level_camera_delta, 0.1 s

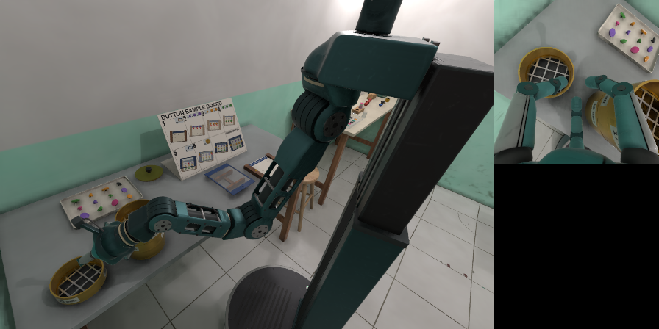R -344 568 376, -61 74 29, 55 14 82, 35, tips 0 -26 152, 22 12 152, -23 13 153. Camera 666, 5 57 82, 100 -8 0

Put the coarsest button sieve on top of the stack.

R501507500500501500501t500500500i500500499m500500500
